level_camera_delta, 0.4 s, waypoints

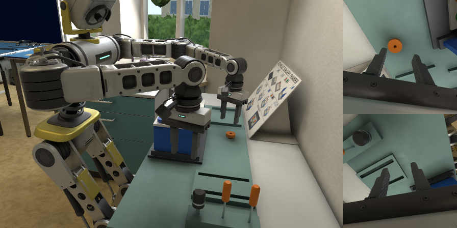R 42 337 562, 0 100 0, -89 0 46, 44. L 242 398 922, -1 100 0, -68 -1 73, 52. Base. Camera 496, 1 39 92, 100 -2 0

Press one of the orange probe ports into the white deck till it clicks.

R520517440500430499500 L512520496500490499500
